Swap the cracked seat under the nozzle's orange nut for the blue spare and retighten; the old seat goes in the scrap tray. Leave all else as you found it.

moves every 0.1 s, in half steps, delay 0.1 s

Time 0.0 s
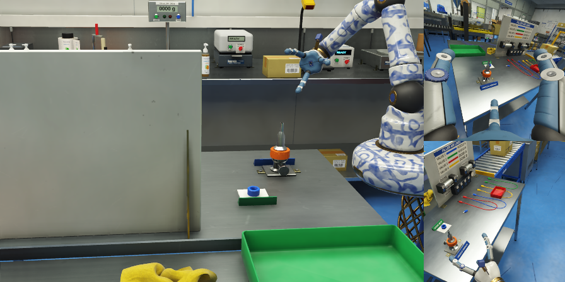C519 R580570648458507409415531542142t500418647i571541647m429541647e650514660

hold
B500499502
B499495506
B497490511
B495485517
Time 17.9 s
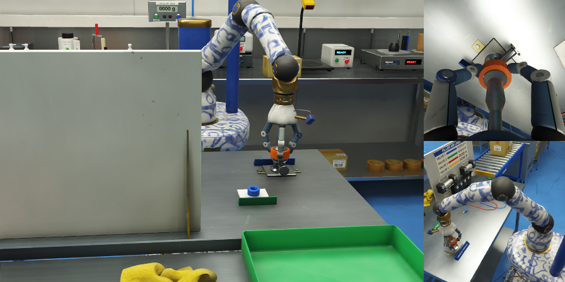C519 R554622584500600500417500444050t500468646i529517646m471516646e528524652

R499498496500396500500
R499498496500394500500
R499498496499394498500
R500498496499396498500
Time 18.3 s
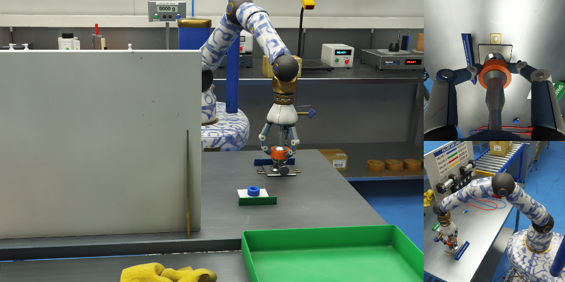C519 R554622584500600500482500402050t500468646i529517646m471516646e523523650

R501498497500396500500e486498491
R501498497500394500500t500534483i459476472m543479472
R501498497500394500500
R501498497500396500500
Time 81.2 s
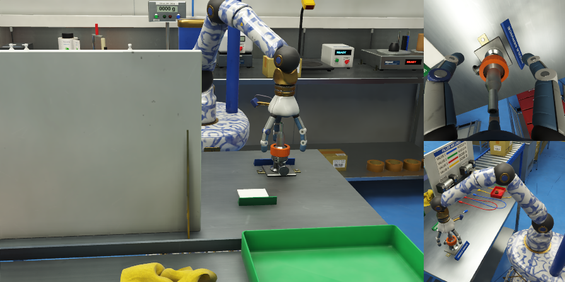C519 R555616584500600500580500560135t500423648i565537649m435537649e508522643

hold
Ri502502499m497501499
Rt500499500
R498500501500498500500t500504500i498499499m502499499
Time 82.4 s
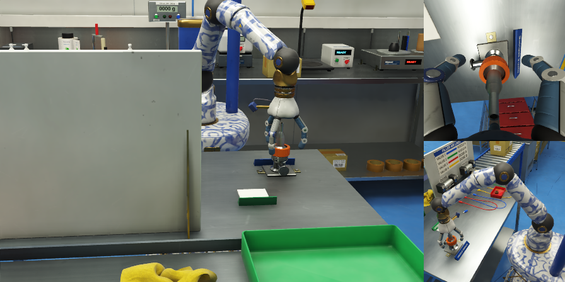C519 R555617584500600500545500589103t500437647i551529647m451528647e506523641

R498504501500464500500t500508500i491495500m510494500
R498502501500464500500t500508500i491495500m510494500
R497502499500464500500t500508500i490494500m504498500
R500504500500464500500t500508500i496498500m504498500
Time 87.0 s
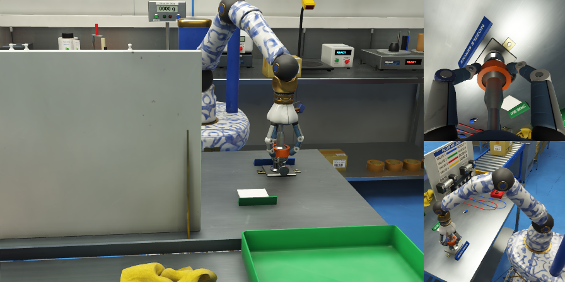C519 R554622584500600500505500400051t500466646i529516646m471517646e519523648

R498496501500610500500t500521492i475489489m524483488
R498496501500610500500
R500498500500610500500
R500498500500610500500
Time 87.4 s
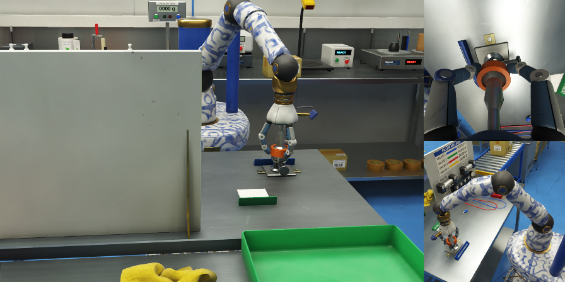C519 R554622583500600500430500429051t500466646i528516646m470517646e524523650

R501496502500610500500i477488489m524483488
R501496502500610500500
R501496502500610500500i476487489m525483488
R501496502500610500500
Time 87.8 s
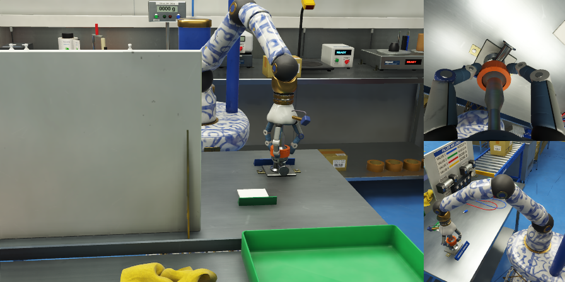C519 R554622583500600500400500505051t500466646i528516646m470517646e529524653

R501496502500608500500i475486488m525482487e535514519
R503496501500610500500
R503496501500610500500
R503496501500602500500e532516516
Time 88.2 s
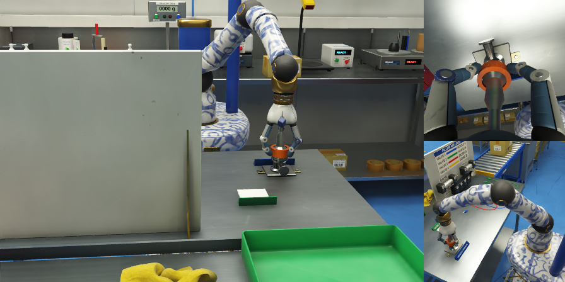C519 R554622584500600500436500577051t500466646i528516646m471517646e536527656

R503496501500564500500
R502496499500522500500
R502496499
hold
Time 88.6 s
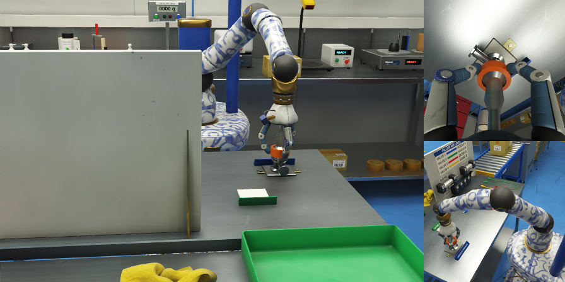C519 R554622584500600500471499596051t500466646i528516646m471517646e539529657

R500500500500500500500
hold
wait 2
R500500500500500500500
hold
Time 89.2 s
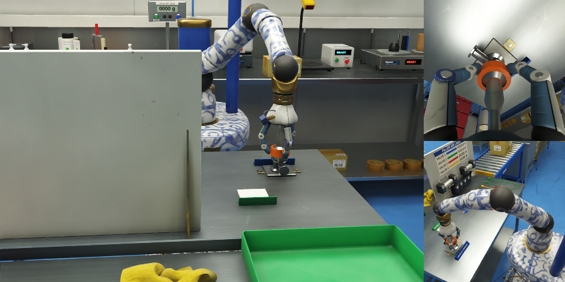C519 R554622584500600500471499596051t500466646i528516646m470517646e539529657

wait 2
Rt500520493i477487489m524483488
R502498499500498500500t500510497i488494496m512491496
R504496499499496498500t500499500i500500501m500500501e507502506
R502496499499494498500i501500500m499500500e511504506
R502496499498486501500t500498500i501500500m499500500e506504504
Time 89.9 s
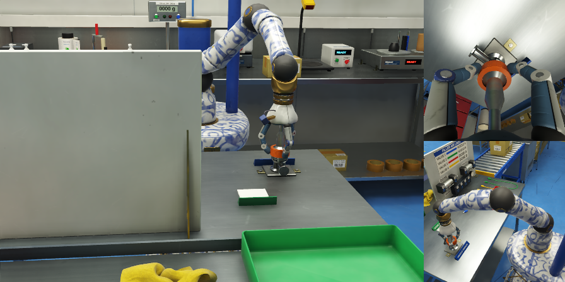C519 R554622584500600500469500595055t500465646i530518647m469518647e540530658

R500498500498450501500t500498500i501500499m498501499
R500498500500414500500t500497500i501500499m497502499
R499500498500400500500i502500499m497502500
R499500498500398500500
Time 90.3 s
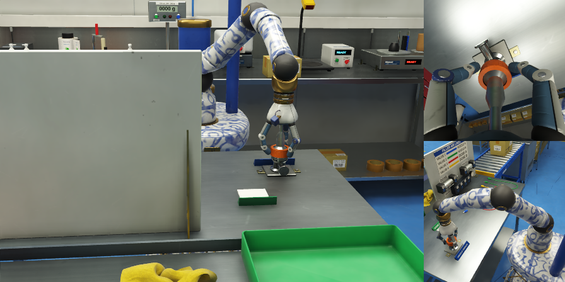C519 R554622583500600500424500565060t500462646i532519646m467519646e536528657

R498498501500396500500i502501500
R498498501500396500500t500499500m499501500
R500500500500398500500t500498501i502501501
R500500500500398500500
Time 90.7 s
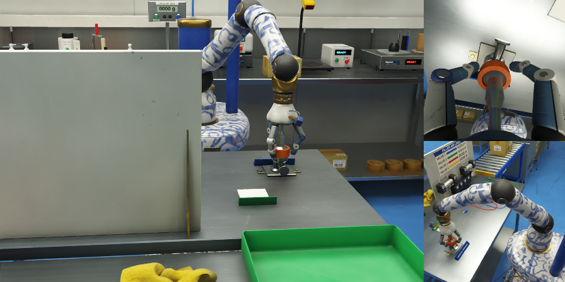C519 R554622583500600500400500492063t500461646i534520646m465520646e531525654

R498498501500398500500
R500498500500396500500
R500500500500396500500
R500500500500396500500
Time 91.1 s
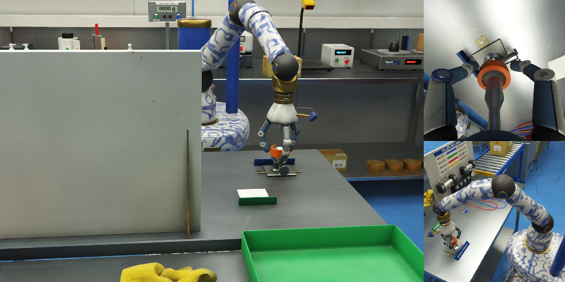C519 R554622584500600500435500424065t500459647i535520647m465520646e526524651

R498498501500396500500
R500498500500396500500
R500500500500396500500
R500500500502396499500
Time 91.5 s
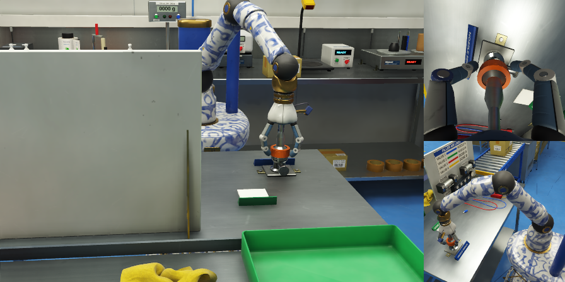C519 R554622583500600499509499400065t500459647i535520647m465520646e521523649

R498500501502396499500
R498500501500398500500
R500498500500396500500
R500498500500396500500
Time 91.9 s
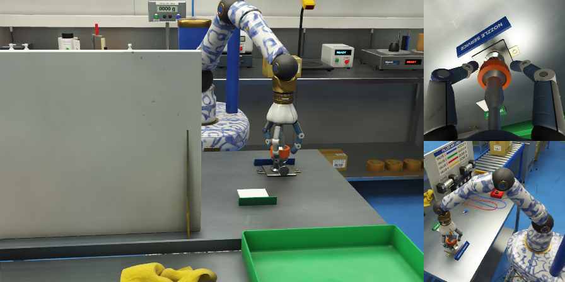C519 R554621584500600500577500436065t500459647i535520647m465520646e516522646

R500500500500396500500
R500500500500398500500
R500500500501398502500
R498500501500396500500
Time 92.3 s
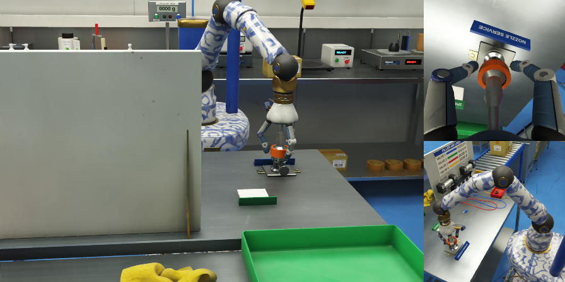C519 R554622584500600500600500509065t500459647i535520647m465520646e512523643

R500500500500396500500
R499498498500396500500
R500498500500396500500
R498500501500396500500
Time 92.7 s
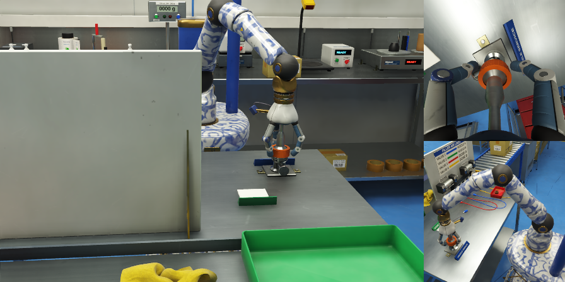C519 R554621584500600500564500577065t500459647i535520647m465520646e507524640

R500500500500396500500
R500500500500396500500
R500500500500396500500
R500498500500396500500e485504489
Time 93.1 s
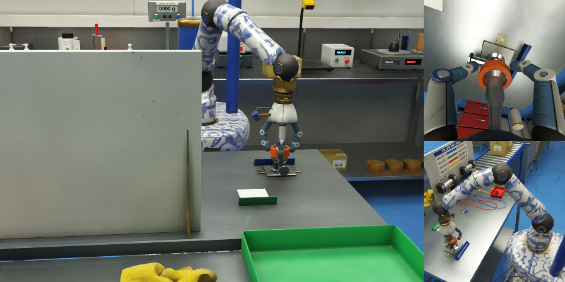C519 R554621584500600500491500600065t500459647i535520647m465520646e503525637

R500498500500396500500
R498500501500404500500e471514479
R498500501500440500500
R499500498500478500500
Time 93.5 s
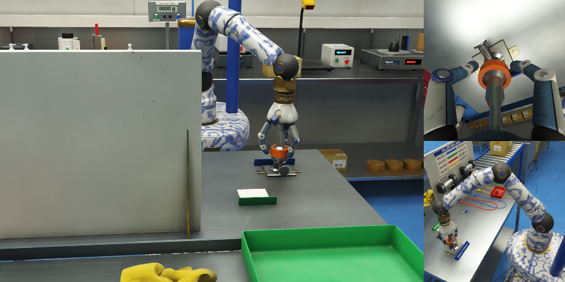C519 R554621583500600500432500574065t500459647i535520647m465520646e498527634

hold
R500500500
Rt500504500i497499500m502499500
R498500501500502500500t500506500i496498500m504497500e494502496
Rt500506500i496498500e491504493
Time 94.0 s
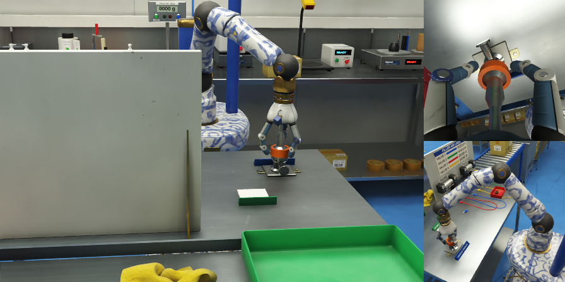C519 R554621584500600500431500573062t500461647i534520647m466520646e498527633

R500500500500504500500t500504500i496497500m504498500
R500498500500504500500t500507498i492495498m508496498e493504494
R500498500500508500500t500521492i476486490m524486490
R500500500500518500500t500531485i464480479m536478479
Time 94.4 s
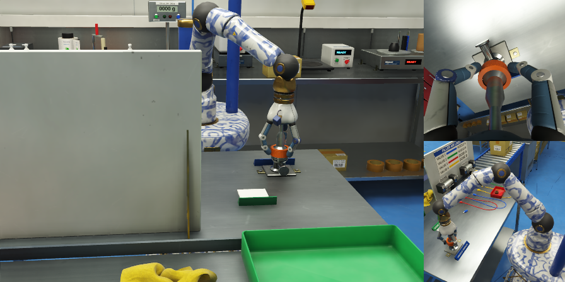C519 R554621584500600500433500574053t500466647i530517646m470518646e496528632

R500498500500554500500t500527488i469482483m532480483
R498498501499590498500t500524491i472485486m528481486
R501498502500606500500t500521492i474486488m525482488
R501498502500610500500t500520493i476487489m524482489e530486523
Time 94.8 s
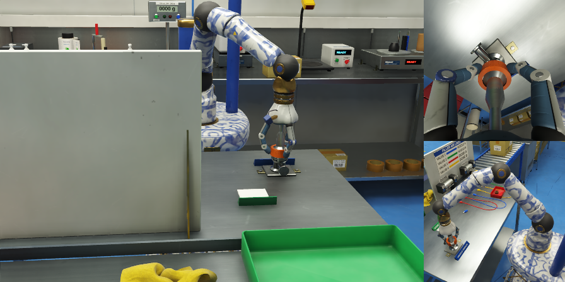C519 R554622583500600500476500597051t500467646i529516646m471519646e500526635

R500498500500610500500t500520493i476488490m522483490
R500498500498610501500t500519493i477488490
R502498499498610501500m521484490
R502498499500610500500t500518494i478489491m521484491
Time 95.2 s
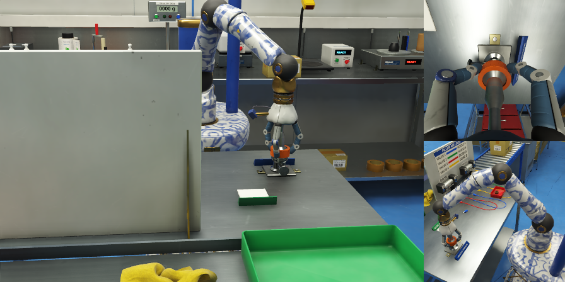C519 R554622584500600500556500583051t500467646i529516646m471518646e506524639

R502498499500610500500m520484491
R501498497498610501500
R501498497498610501500
R501498497499610498500t500518494i479490492m519484491
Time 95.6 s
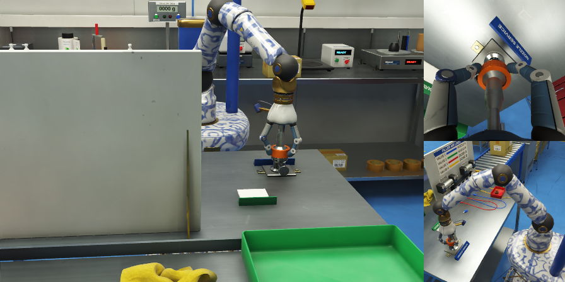C519 R554622584500600500599500514051t500467646i529516646m471518646e510523642

R501498497499610498500
R499498498500610500500t500518494i480491492m519485492
R499498498500610500500
R499498496498610501500t500517494m519485492
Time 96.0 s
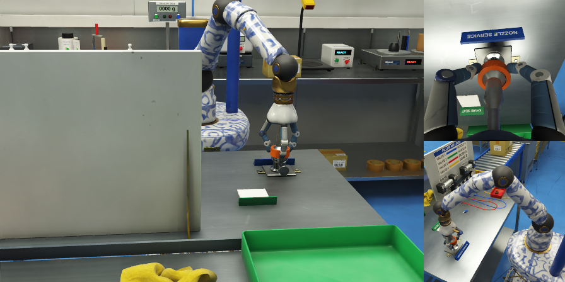C519 R554622584500600500577500437052t500466646i529516646m470517646e514522645

R499498498498610501500m518485492
R499498498500610500500
R499498498500610500500t500518494m519485491
R497498499500610500500
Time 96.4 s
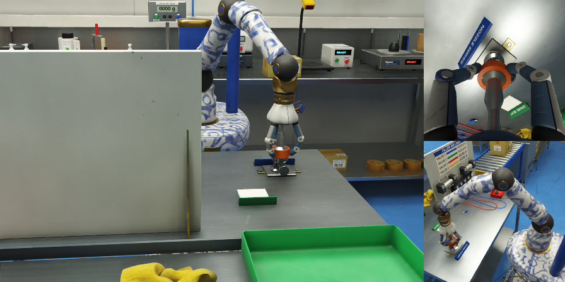C519 R555622584500600500505500400052t500466646i528516646m470517646e519523647

R497498499500608500500t500519493i480490491m521485490
R497498499500610500500
R498496501500610500500
R498496501500610500500t500520493i479489491m522485490
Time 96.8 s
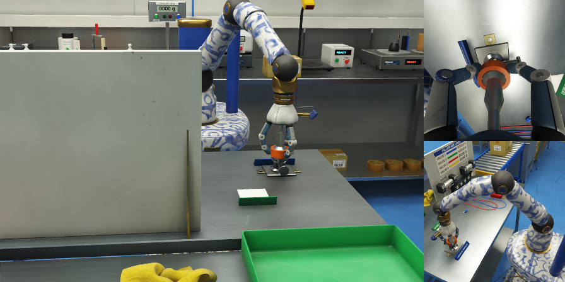C519 R554622583500600500429500429051t500466646i528516646m470517646e524523650

R498496501500610500500m522484490
R500496500500612500500
R500498500500610500500
R501496502500610500500
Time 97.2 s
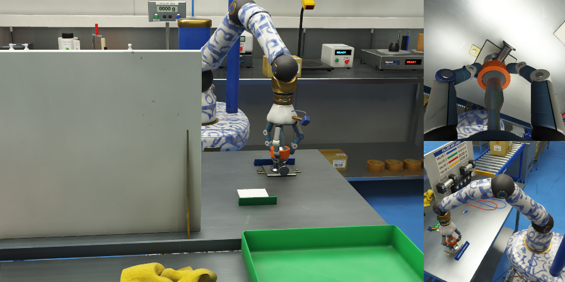C519 R554622583501600500400500505051t500466646i528516646m470517646e528524652

R501496502501610502500e531510518
R501496502501610502500t500519493i480489492m521484490
R503496501500610500500
R502496499500602500500
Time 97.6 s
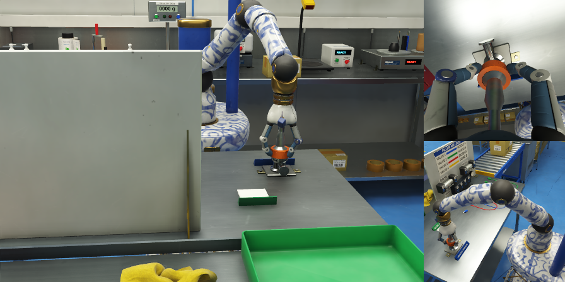C519 R554622583500600500436500577051t500466646i528517646m470517646e535527655

R502496499500564500500
R503496501498522501500
hold
hold
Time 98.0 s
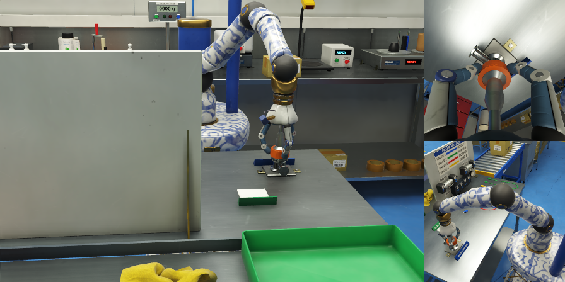C519 R554622584500600500471500596051t500467646i529517646m470517646e537528657

R500500500500500500500
hold
hold
hold
R500500500500500500500
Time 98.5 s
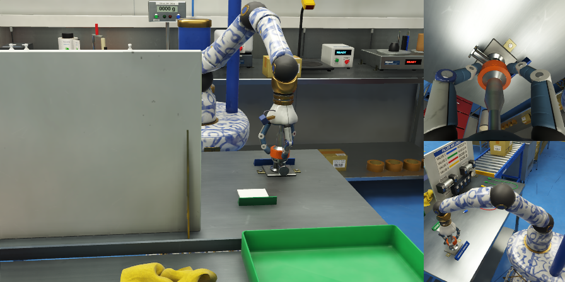C519 R554623584500600500471500596051t500467646i529517646m470517646e537528657

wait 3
Rt500517494i481489492m520485491
R500498500500498500500t500508498i491494497m509492497
R503496501500496500500t500499500i500500501m500500501
R503496501500492500500i501501500m499501500
R502498499499484498500t500499500i501501500m499501500e506502504
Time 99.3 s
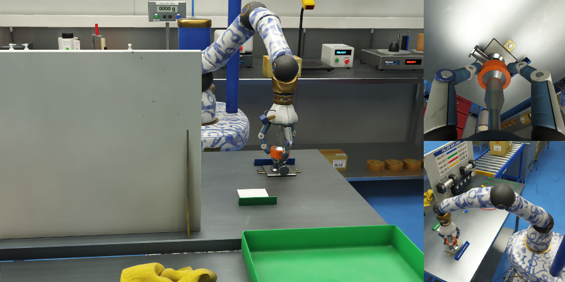C519 R554622584499600500468500595055t500465646i530518647m469518647e537528657

R500498500499452498500t500499499i501500499m498501499
R500498500500416500500t500497500i502500500m497502500
R497498499500400500500t500496500i504501500
R498500501500398500500
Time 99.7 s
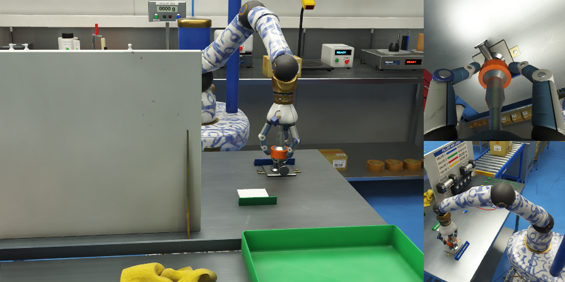C519 R554622583500600500424500565061t500462646i533519646m466519646e534526655

R498500501500396500500t500497500
R499498498500396500500m499501500
R500498500500396500500
R500500500500398500500
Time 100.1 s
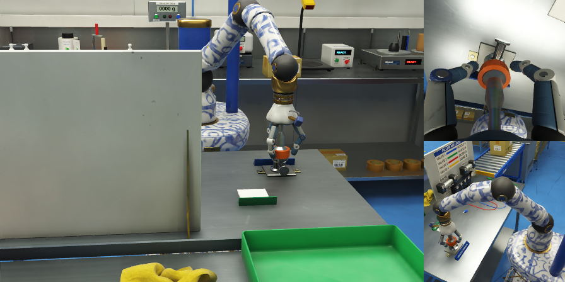C519 R554622584500600500400500492065t500459646i535520646m465520646e529524653

R500500500500396500500
R500498500500396500500
R500498500500396500500
R498498501500396500500
